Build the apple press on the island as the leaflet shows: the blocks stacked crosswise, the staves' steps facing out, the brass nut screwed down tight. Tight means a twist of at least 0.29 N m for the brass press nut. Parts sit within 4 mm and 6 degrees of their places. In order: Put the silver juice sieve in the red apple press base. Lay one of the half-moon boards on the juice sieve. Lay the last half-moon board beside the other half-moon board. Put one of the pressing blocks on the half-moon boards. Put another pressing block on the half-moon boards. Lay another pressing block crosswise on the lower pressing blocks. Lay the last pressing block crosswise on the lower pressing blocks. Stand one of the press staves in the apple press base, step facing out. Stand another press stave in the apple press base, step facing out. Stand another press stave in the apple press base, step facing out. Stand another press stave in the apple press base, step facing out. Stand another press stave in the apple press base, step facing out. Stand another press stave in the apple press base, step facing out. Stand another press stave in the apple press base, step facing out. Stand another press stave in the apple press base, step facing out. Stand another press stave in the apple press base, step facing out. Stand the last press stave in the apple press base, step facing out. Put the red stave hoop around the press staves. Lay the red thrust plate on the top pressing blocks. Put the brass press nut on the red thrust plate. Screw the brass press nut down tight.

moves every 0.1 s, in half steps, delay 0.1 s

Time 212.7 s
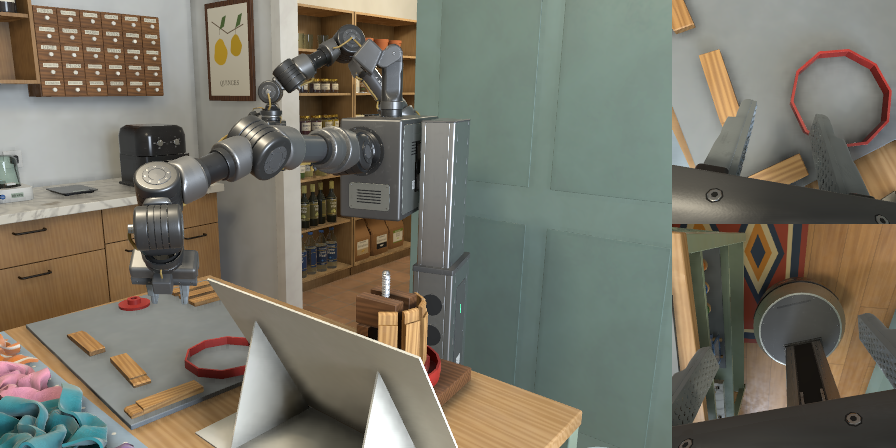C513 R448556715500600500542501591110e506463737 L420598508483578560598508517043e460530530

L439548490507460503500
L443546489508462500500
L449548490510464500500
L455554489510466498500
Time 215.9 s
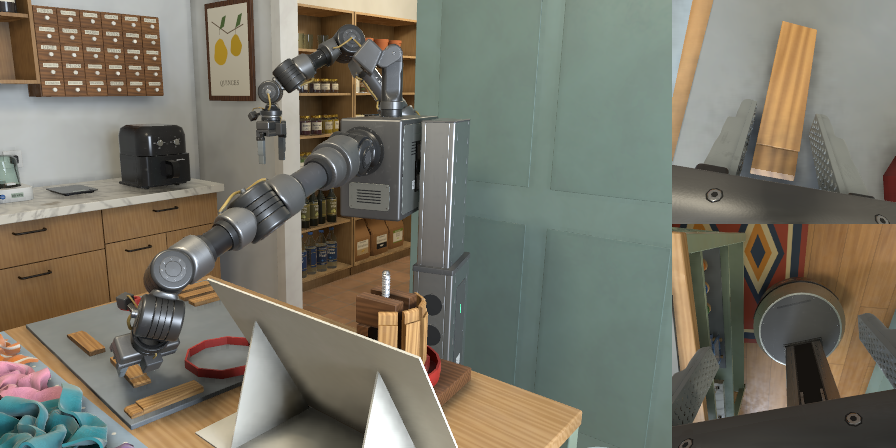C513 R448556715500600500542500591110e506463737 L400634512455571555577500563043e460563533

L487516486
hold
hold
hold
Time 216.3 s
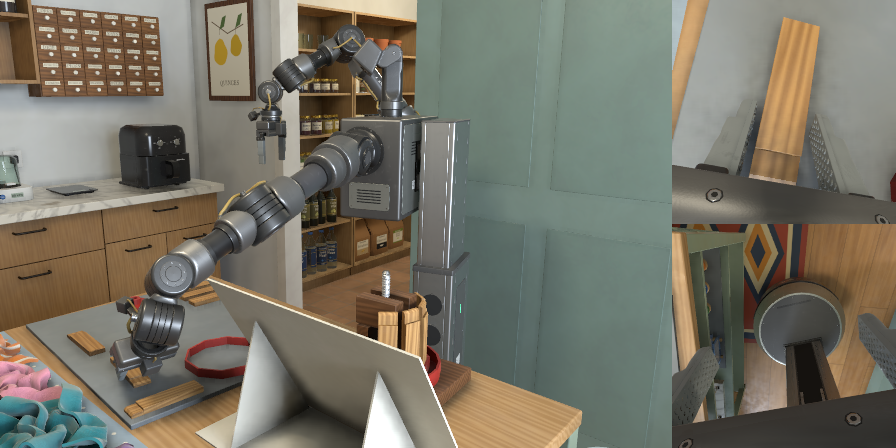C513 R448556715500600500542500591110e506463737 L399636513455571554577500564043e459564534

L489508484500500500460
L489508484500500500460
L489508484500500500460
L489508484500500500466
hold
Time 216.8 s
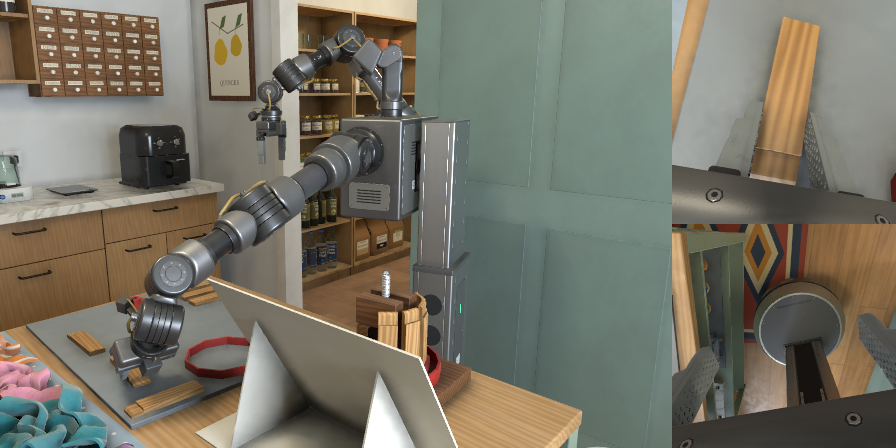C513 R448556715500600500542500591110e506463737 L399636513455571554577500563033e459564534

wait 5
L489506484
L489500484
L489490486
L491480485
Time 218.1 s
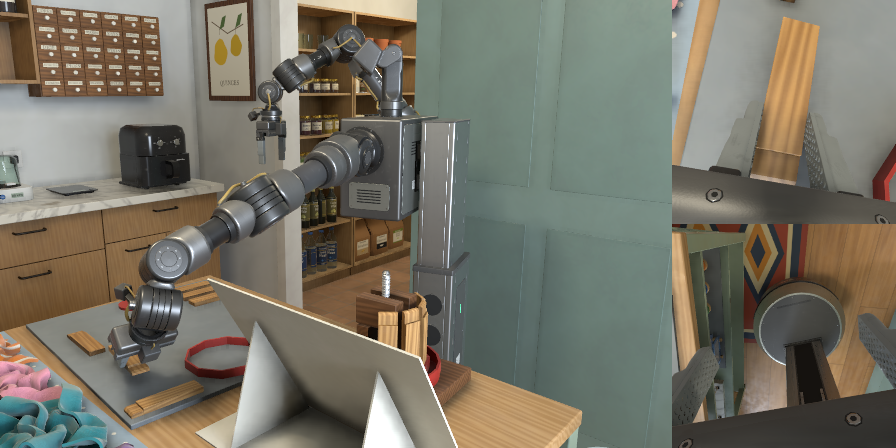C513 R448556715500600500542500591110e506463737 L399626512455571555577500564033e459556532

L491408485
L491404487
L491396487
L491396487
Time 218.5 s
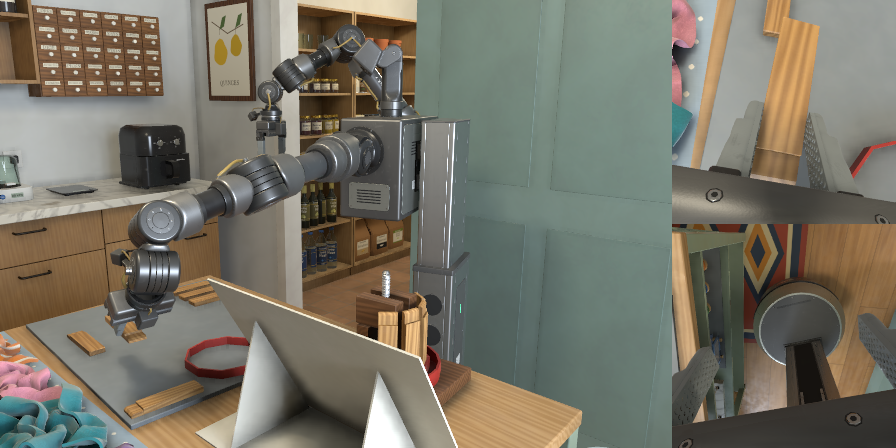C513 R448556715500600500542500591110e506463737 L399608512455571554577500564033e460543530

L491392485
L491396485
L489402488
L489414488e525428495
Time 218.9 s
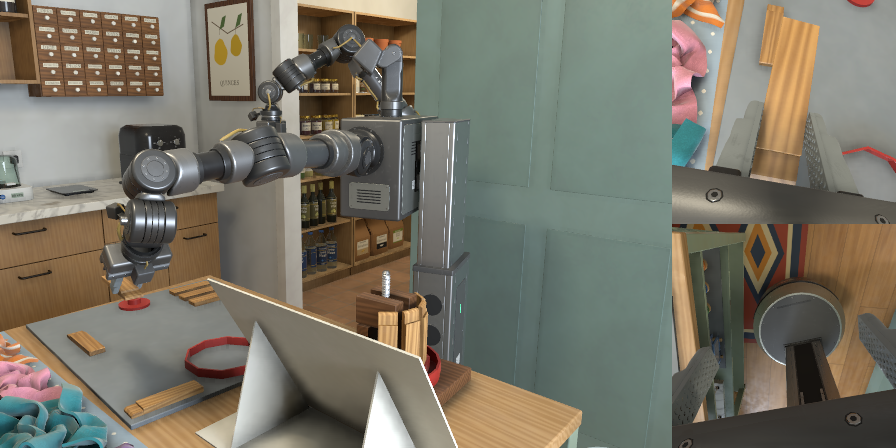C513 R448556715500600500542500591110e506463737 L399589512455571555577500563033e461532529

L489430488e530436496
L491446487502500502500e530448496
L491464487e526460497
L491478487
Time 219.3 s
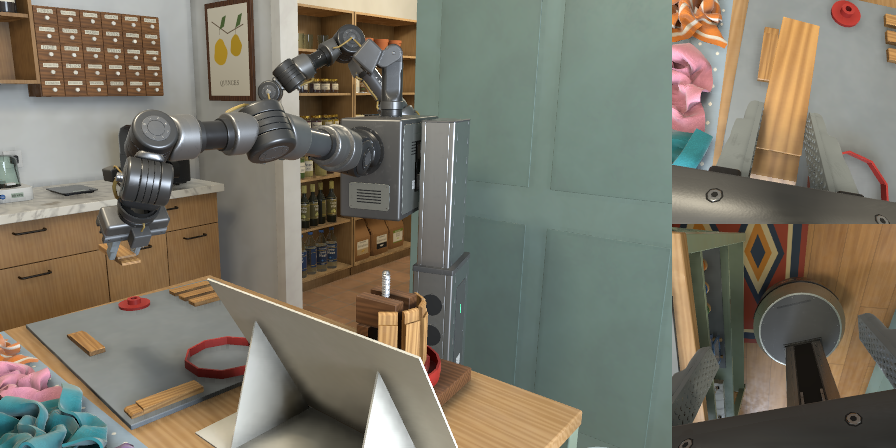C513 R448556715500600500542500591110e506463737 L399574513455571555578500563033e465521530

hold
hold
hold
B498500505
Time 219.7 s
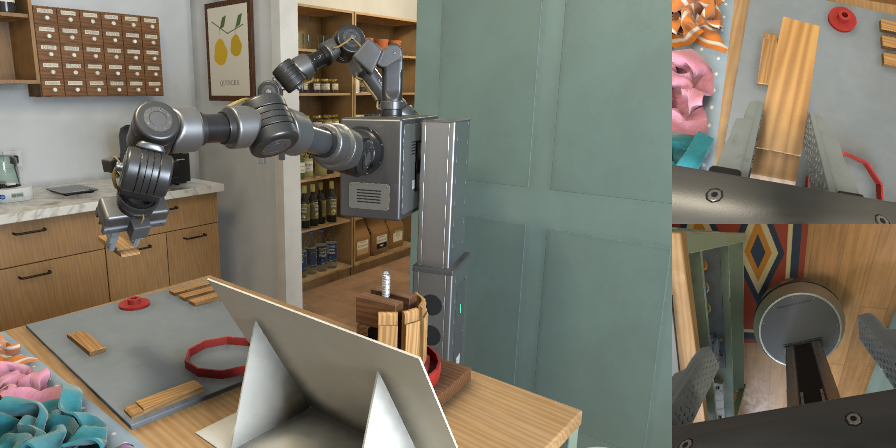C513 R448556715500600500542500591110e506463737 L399571513455570555578500563033e466519530

B492500519
R499500496 L493500487 B484499537
L498500482 B479499549
R506496489 L502500479 B480499549
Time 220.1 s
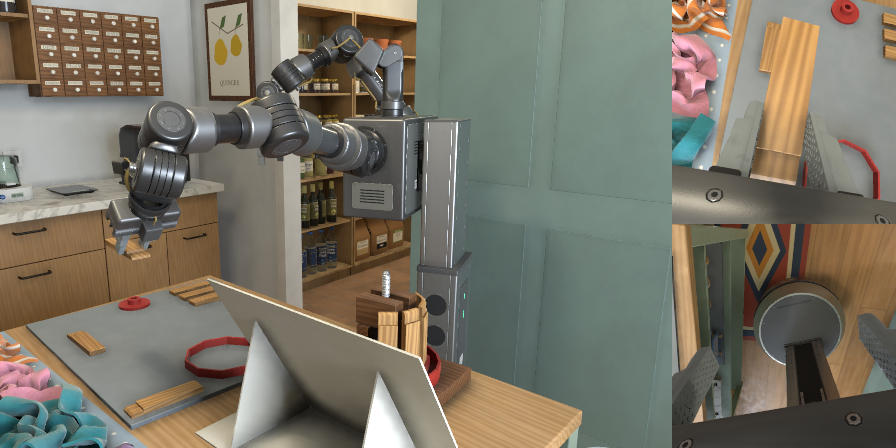C513 R447557710500600499538501593110e505463734 L409571505453571553575500567033e475519524

B485499536
B493500517
R482512524 L477496519
L478490535497502496500
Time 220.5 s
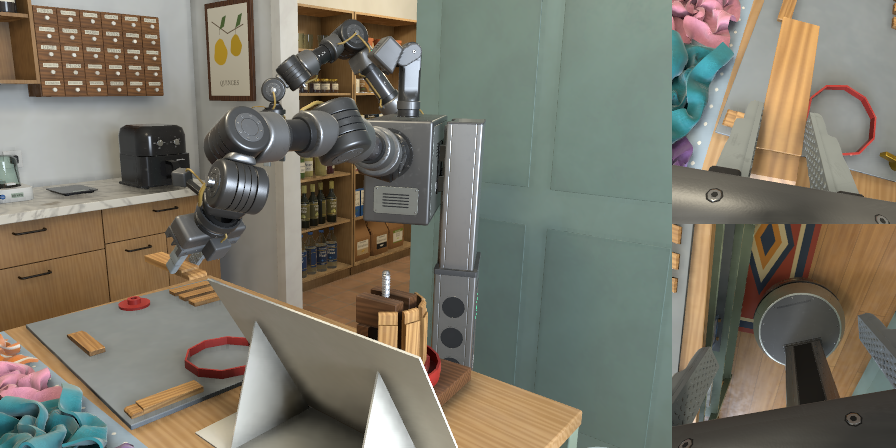C513 R452555691499600501527499596110e504463728 L436572482446569549566499575033e498518515

L493492538
hold
L513498502
hold
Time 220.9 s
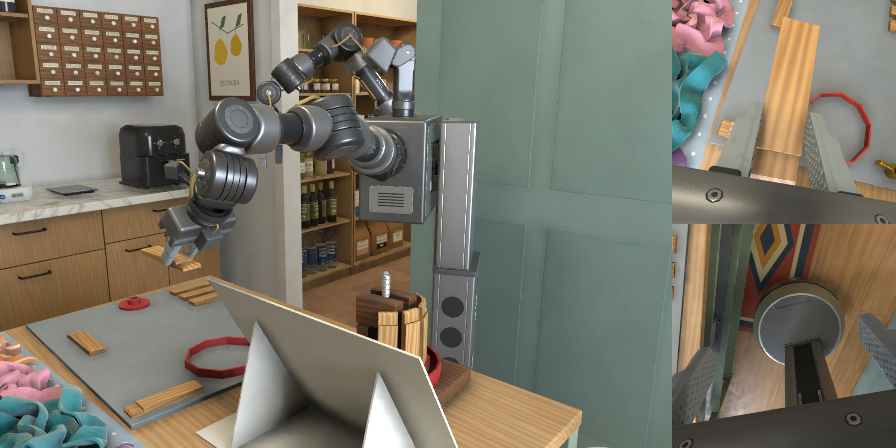C513 R450557698500600499528501596110e504463730 L432569490448570548568500574033e498517515

hold
hold
hold
L498498490
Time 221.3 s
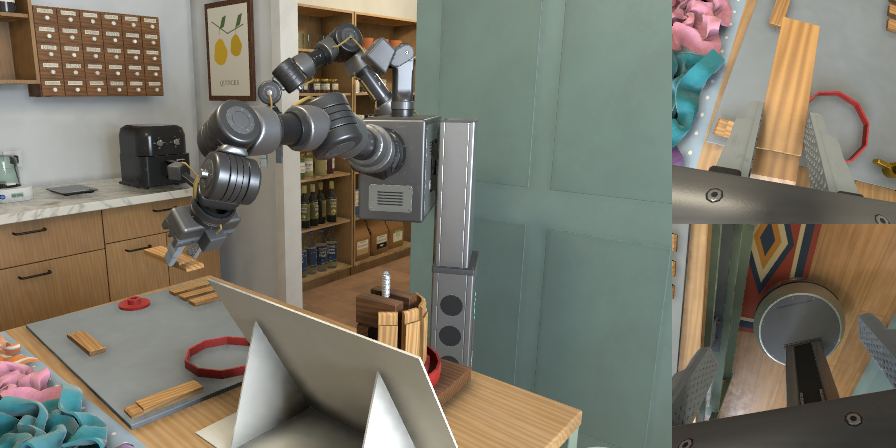C513 R449556696500600500528500596110e504463727 L433571489448570549568499574033e497518515

R499504506 L498496500500500500500
R491508516 L496490509500500498500
L497484507499496494500
L508478490500490492500e515476503
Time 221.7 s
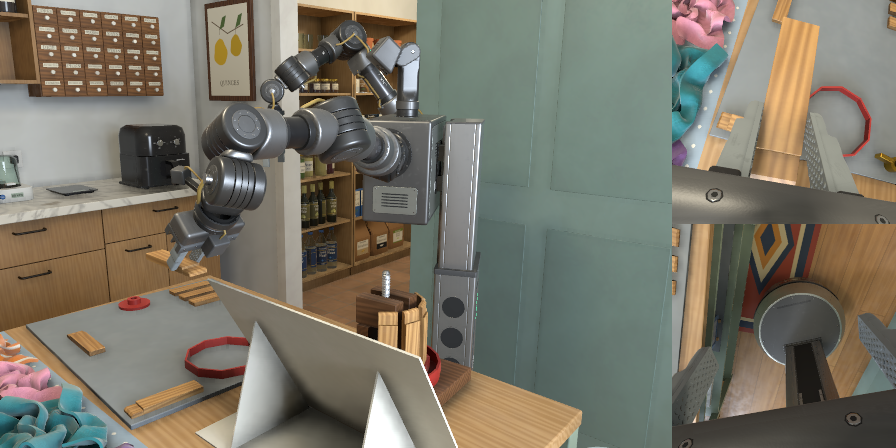C513 R451556694499600500528500596110e504463729 L435571487448570549567499574033e498517515

L523476473500486488500e515470503
L538466458501482485500e510462508
L543460452502478481500e499456516
L548448454505474476500e494454520
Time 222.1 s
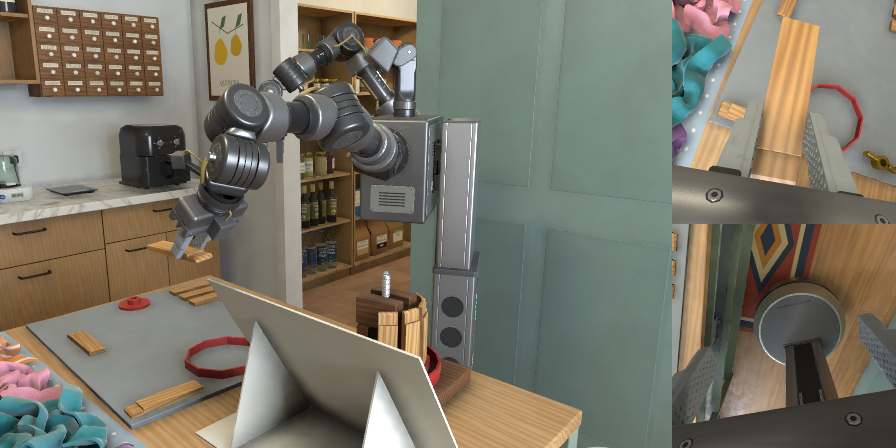C513 R450556696500600499528501596110e504463729 L438565484449574544561494579033e498512516

L548440464507474472500
L550436474510474469500
L547442482513476471500
L546460485517476472500e501488504
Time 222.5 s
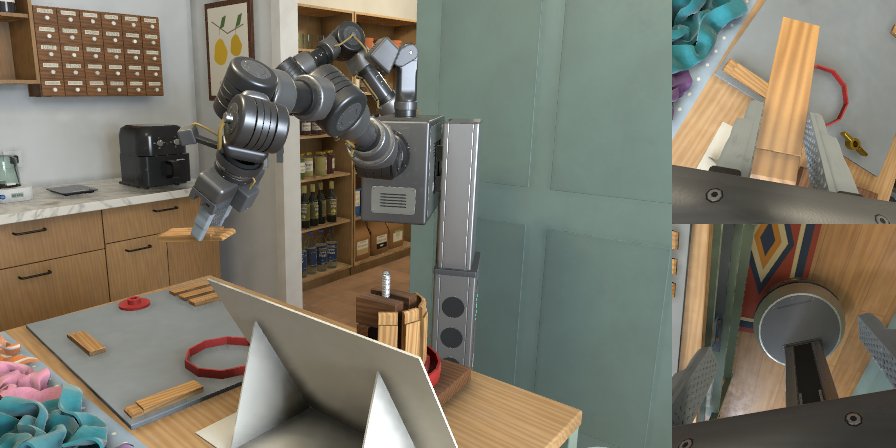C513 R450556695500600500528500596110e504463729 L449554476455580539543481588033e495505520

L542478485519476474500e514492497
L539496490523478473500e519504492
L534508497523478473500e518512490
L529520504523480473500e520516488
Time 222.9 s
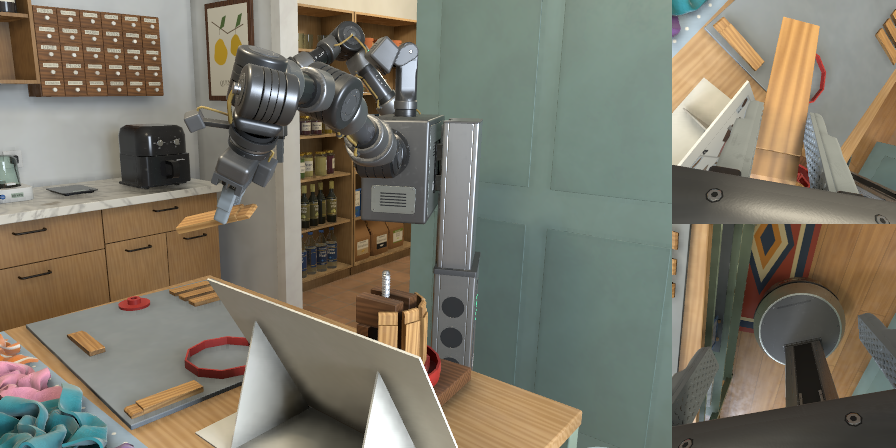C513 R450556695500600500528500596110e504463729 L458547473464583543524463590033e495503521

L528526509523480473500e520516486
L529532511523480473500e518518486
L529534511523482471500e516516489
L529538514522484467500e514514489
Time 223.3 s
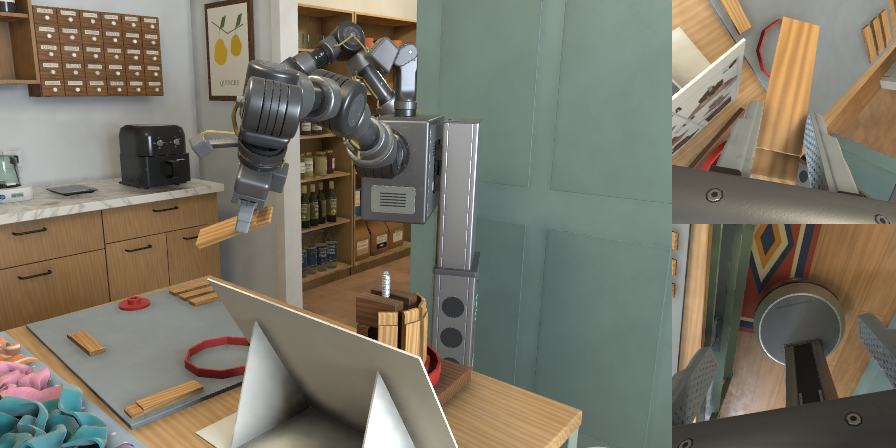C513 R450556696500600500528500596110e504463729 L464551474473581552503447585033e497506519

L528538517522488465500e511516494
L528540519517488464500e509514492
L531544520515490464500e505512493
L532548518513490463500e497516495
